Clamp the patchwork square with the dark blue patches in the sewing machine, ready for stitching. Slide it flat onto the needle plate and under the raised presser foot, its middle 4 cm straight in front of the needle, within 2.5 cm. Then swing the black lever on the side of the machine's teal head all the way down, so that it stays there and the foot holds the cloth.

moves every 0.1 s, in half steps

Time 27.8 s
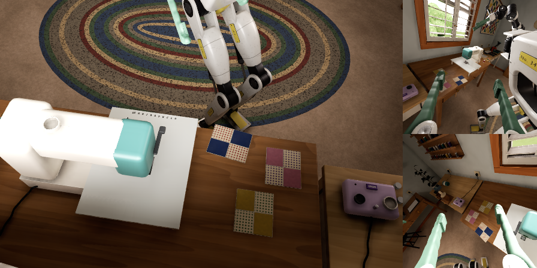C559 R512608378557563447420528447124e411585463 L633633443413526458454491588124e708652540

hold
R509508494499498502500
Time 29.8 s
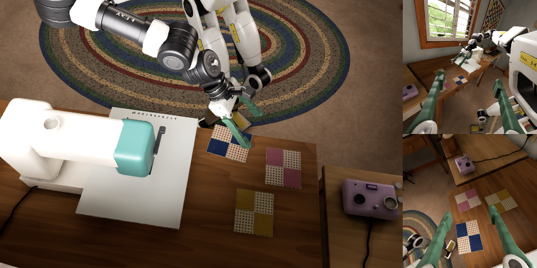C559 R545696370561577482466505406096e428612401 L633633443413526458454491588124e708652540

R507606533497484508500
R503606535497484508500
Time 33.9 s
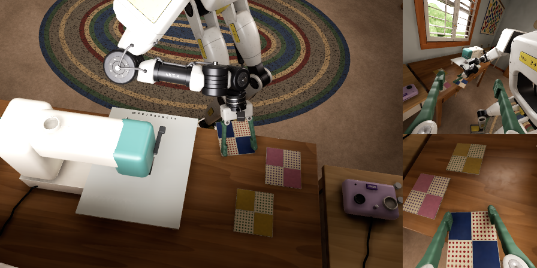C559 R542743377513582444403500478092e450686420 L633633444413526458454491588124e708652540

R480524494503540502500e539562568
R482524495503540499500e539542540
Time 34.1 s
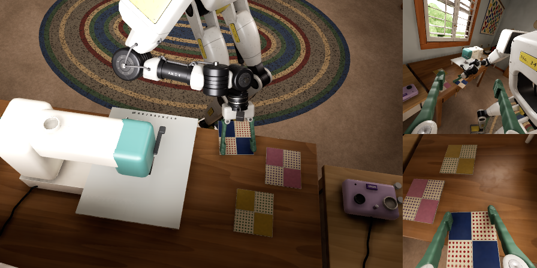C559 R541743377507582443401500489092e453693429 L633633444413526458454491588124e708652540

R483524494502534501500e533528519
R486524496502526501500
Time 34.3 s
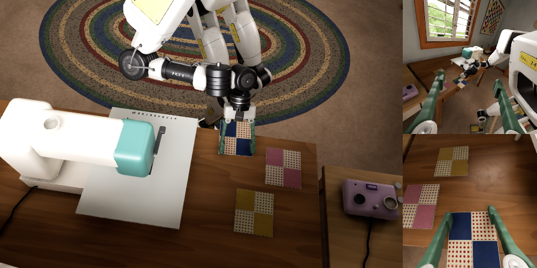C559 R540743377501582443400500499092e457697433 L633633444413526458454491588124e708652540

hold
R489524498503512499500
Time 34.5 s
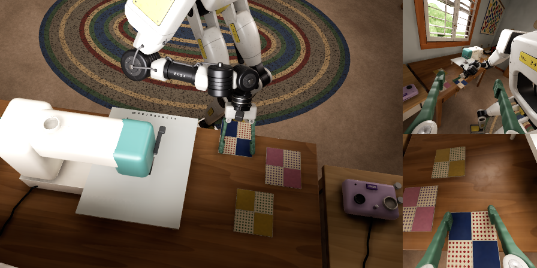C559 R540743377499582443400500502092e458697433 L633633444413526458454491588124e708652540

hold
hold
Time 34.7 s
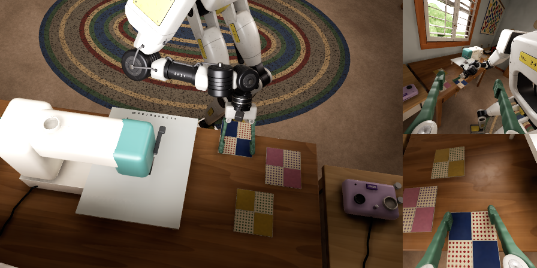C559 R540743376499582443400500503092e458698434 L633633444413526458454491588124e708652540

R494508498
R498492503502508501507
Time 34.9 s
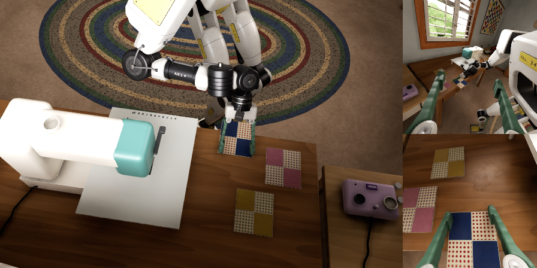C559 R539743377498582443400500504092e459699435 L633633444413526458454491588124e708652540

R502484523497508501500
R507480545493508500518
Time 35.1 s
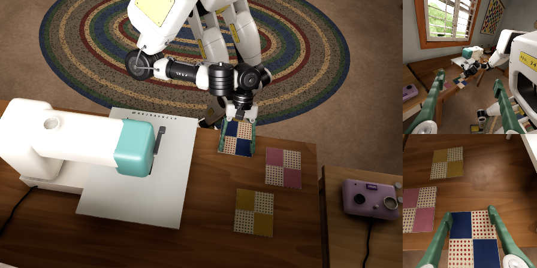C559 R540741378497582443400500506094e460700437 L633633443413526458454491588124e708652540

R508488565490508501500
R510498573490508501515
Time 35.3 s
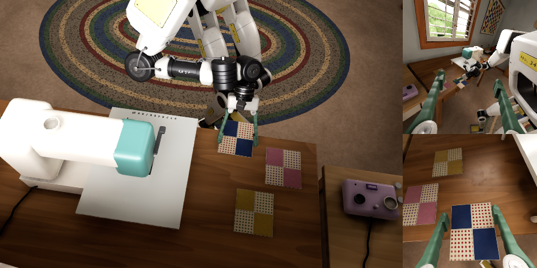C559 R540740383495580441400500508110e461699434 L633633443413526458454491588124e708652540

R508502558492506502500
R505502539494504501500
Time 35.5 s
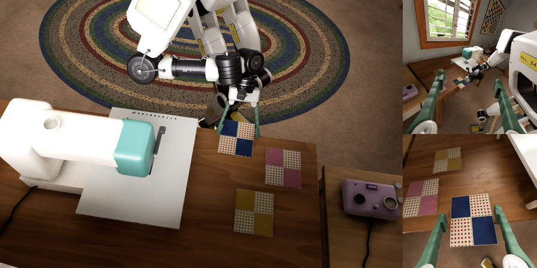C559 R541740392493577437401500511121e462700433 L633633443413526458454491588124e708652540

R505502532497504501500
R507500533497502501500e509496475
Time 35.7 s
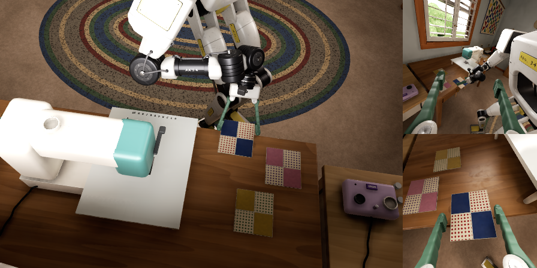C559 R542740395492576436401500512121e464700433 L633633443413526458454491588124e708652540

R506500530497502501504e506476432
R505504518497502501500e506466418
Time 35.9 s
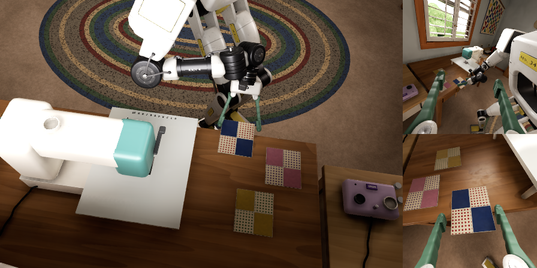C559 R543739399492575435401500512124e464698426 L633633444413526458454491588124e708652540

R505506510e509466427
R500508507e508468436
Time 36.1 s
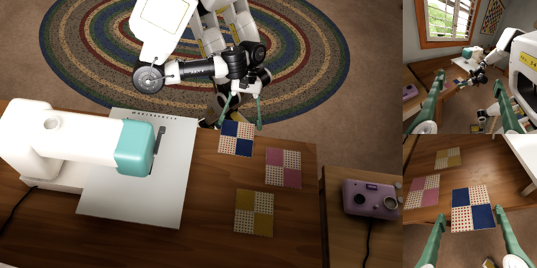C559 R543740400492575434401500513124e466695418 L633633443413526458454491588124e708652540

R500508507e512466434
R508508510501500498500e527462425
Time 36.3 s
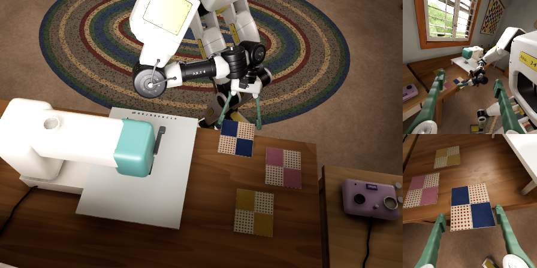C559 R543741401492575434401500513124e467691411 L633633443413526458454491588124e708652540

R508506510e540456421
R495506504500500500500e540448421
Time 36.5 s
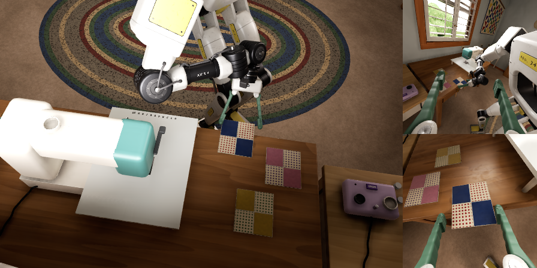C559 R544741402492574434401501513124e472687403 L633633443413526458454491588124e708652540

R488506500501502503500e527458444
R489504498e511480476
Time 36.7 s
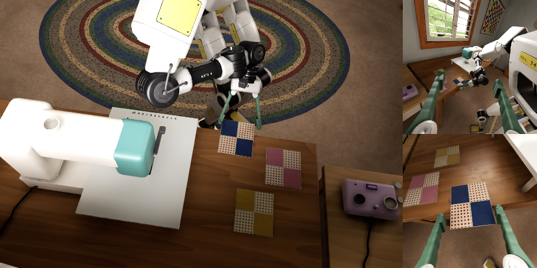C559 R543742402491574433401501514124e475682396 L633633443413526458454491588124e708652540

Re499496497
hold
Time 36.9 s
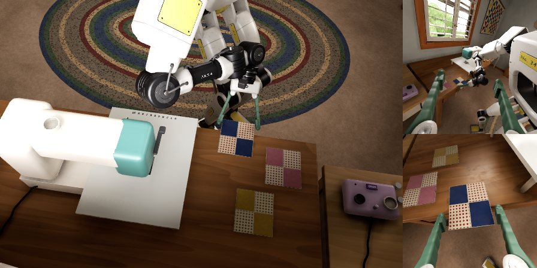C559 R542742402491574434401500514124e475681395 L633633443413526458454491588124e708652540

hold
hold
R502506501
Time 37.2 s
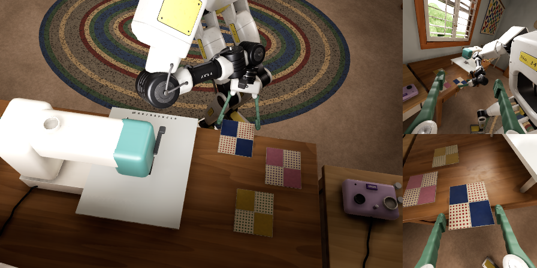C559 R542742402491574434401500514124e475681395 L633633443413526458454491588124e708652540

R502510501500502500500
R502510501
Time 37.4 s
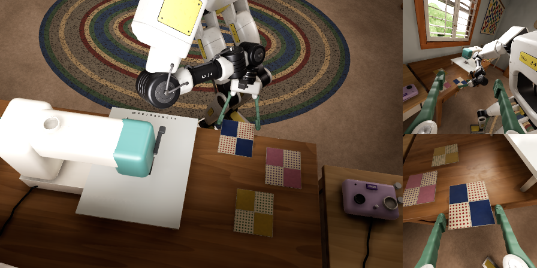C559 R542743402490575434401500514124e476682396 L633633443413526458454491588124e708652540

R500508500
hold
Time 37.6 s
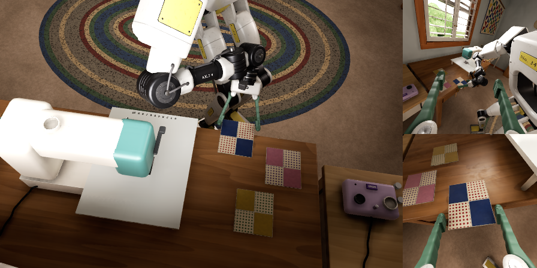C559 R543744402490574434401500515124e476682396 L633633443413526458454491588124e708652540

hold
R500500500500500500484
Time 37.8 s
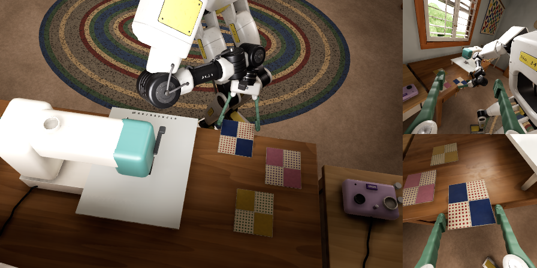C559 R543744402490574434401500515124e476682396 L633633443413526458454491588124e708652540

hold
hold
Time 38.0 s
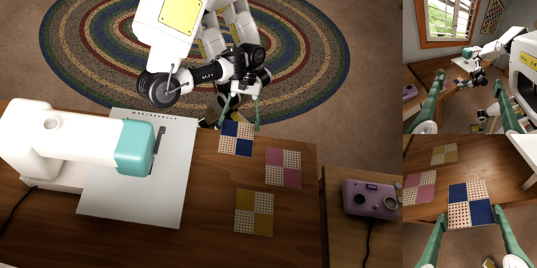C559 R543744402490574434401500515119e476682396 L633633443413526458454491588124e708652540

hold
hold
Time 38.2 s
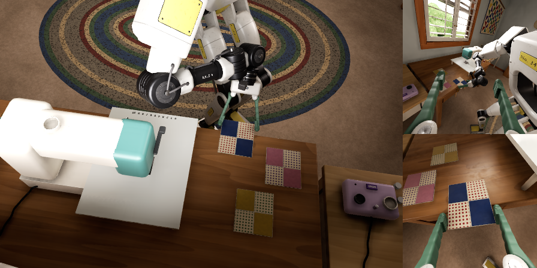C559 R543744402490574434401500515118e476682396 L633633443413526458454491588124e708652540

hold
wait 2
R500496500 L500496500
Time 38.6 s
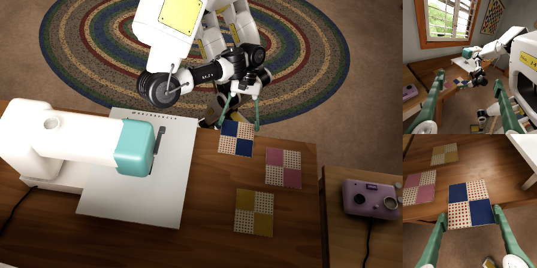C559 R543744402490574434401500515118e476682396 L633633443413526458454491588124e708652540

R501484498e488498518 L500484500e502480504
R502468497498500499500e479488532 L499466502498500499500e502458508
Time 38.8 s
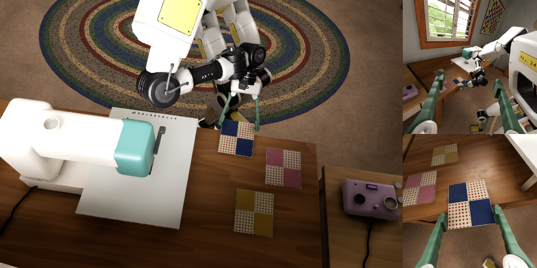C559 R543743402490574434401500515118e475682397 L633632443413526458454490588124e708650540

R502454497e480476535 L499450502e501442510
R501444498498500499500e482470531 L499442502e500438507
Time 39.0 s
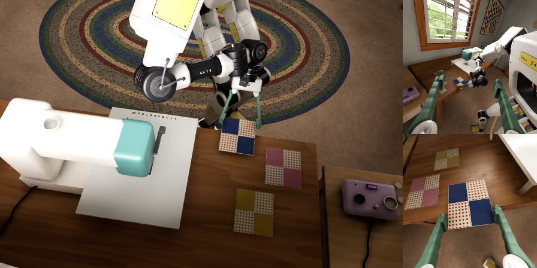C559 R543739401490574434401500515118e473679401 L633627444413526458454492588124e708644541

R501446498e487468527 L500446500e498440506
R501454498498500499500e490464522 L500454500e497444508
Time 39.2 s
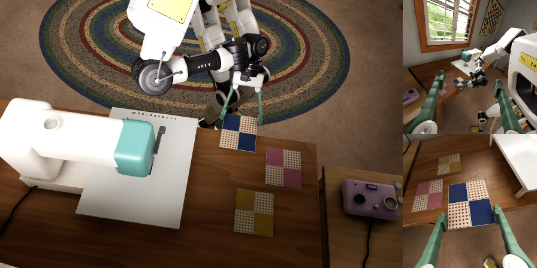C559 R543731401490574433401501515118e471676404 L633620444413526458454492588124e708637541

R501458498e491462521 L500458500498500499500e495446508
R502458501e492460519 L500458500e493446510
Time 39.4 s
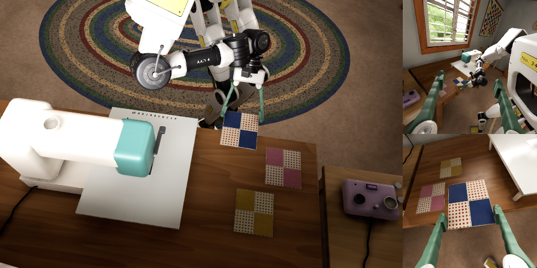C559 R543727401491574433401501515118e470672406 L633615444413526458454492589124e707631542

R500458500e492462523 L500458500e493444510
R499462502e491462525 L502462501e492446512
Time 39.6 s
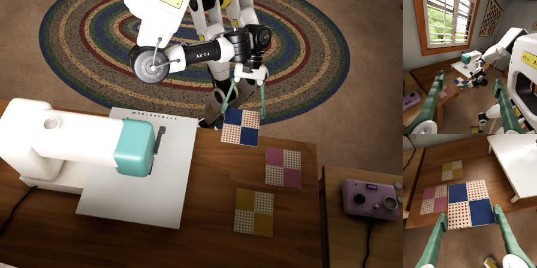C559 R543722401491573433401501515118e469668408 L633610444413526458454493589124e707625543

R498464503e490462527 L500466500e490446512
R498472503502500501500e491462528 L501474498502500501500e489448514
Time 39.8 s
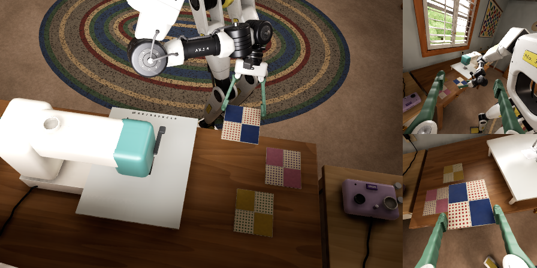C559 R543719401491573433401501515118e468664411 L633607444413526458454493589124e706620544

R497488505e491474528 L501490498503500502500e490460512
R496502507502500501500e494492520 L501504498
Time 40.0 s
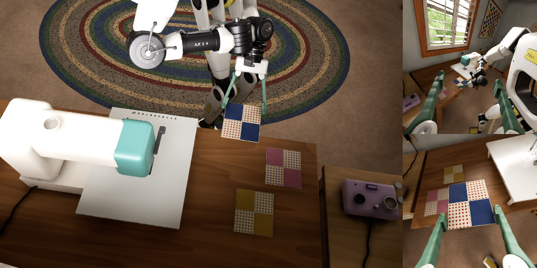C559 R543716401490574433401501515118e467660414 L633604444413526458454491589124e704615546

R497506505502500501500 L501508498
hold
